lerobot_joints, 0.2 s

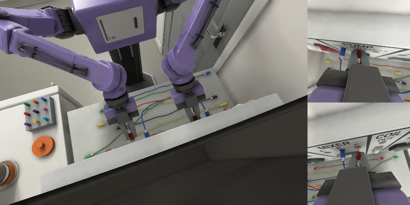R joints 140 26 51 101 76 65 -126, 605 -108 256, 64 -1 -77, -2 -100 0, 14. L joints 142 18 46 94 79 67 -137, 626 119 256, 63 14 -76, -2 -98 -20, 14. Torso joints 736. Base. Camera 717 -67 776, -34 13 -93, 34 94 0
{"right_j1.pos": 140.2, "right_j2.pos": 26.4, "right_j3.pos": 51.1, "right_j4.pos": 101.1, "right_j5.pos": 75.7, "right_j6.pos": 65.1, "right_j7.pos": -126.2, "right_grip.pos": 15, "left_j1.pos": 141.7, "left_j2.pos": 18.0, "left_j3.pos": 45.6, "left_j4.pos": 94.4, "left_j5.pos": 78.9, "left_j6.pos": 66.8, "left_j7.pos": -136.7, "left_grip.pos": 15, "t1.pos": 735.7, "forward.pos": 0.0, "left.pos": 0.0, "turn_left.pos": 0.0}

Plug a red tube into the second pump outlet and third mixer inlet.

{"right_j1.pos": 139.9, "right_j2.pos": 26.5, "right_j3.pos": 51.2, "right_j4.pos": 100.8, "right_j5.pos": 75.9, "right_j6.pos": 64.7, "right_j7.pos": -126.9, "right_grip.pos": 9, "left_j1.pos": 141.6, "left_j2.pos": 17.9, "left_j3.pos": 45.6, "left_j4.pos": 94.4, "left_j5.pos": 79.0, "left_j6.pos": 66.9, "left_j7.pos": -136.7, "left_grip.pos": 27, "t1.pos": 735.7, "forward.pos": -0.3, "left.pos": 0.0, "turn_left.pos": 0.0}
